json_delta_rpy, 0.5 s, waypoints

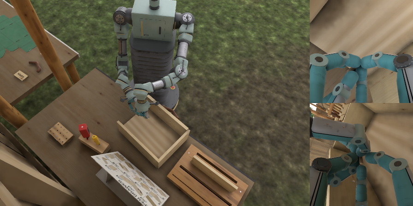R 597 -5 893, 72 64 -26, -20 -17 -96, 16, tips 0 -16 147, 14 8 147, -13 8 147. L 620 14 886, 14 6 -99, 76 63 15, 1, tips 0 7 132, 8 -5 133, -8 -4 133. Base. Camera 1274 146 2141, -52 -5 -86, -13 99 2

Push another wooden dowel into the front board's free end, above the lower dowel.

{"right": {"position": {"x": 2.1, "y": 0.7, "z": -0.5}, "grip": 0.00, "thumb": {"thumb_x": 0.0, "thumb_y": 9.0, "thumb_z": 0.1}, "index": {"index_x": -8.9, "index_y": -5.0, "index_z": 0.3}, "middle": {"middle_x": 7.7, "middle_y": -5.0, "middle_z": 0.2}}, "left": {"position": {"x": -0.1, "y": -0.1, "z": 0.0}, "grip": 0.00, "thumb": {"thumb_x": 0.0, "thumb_y": -1.9, "thumb_z": -2.0}, "index": {"index_x": -5.9, "index_y": 1.3, "index_z": -3.2}, "middle": {"middle_x": 5.8, "middle_y": 1.4, "middle_z": -3.3}}, "base": {"forward": 0.0, "left": -0.1, "turn_left": 0.0}}
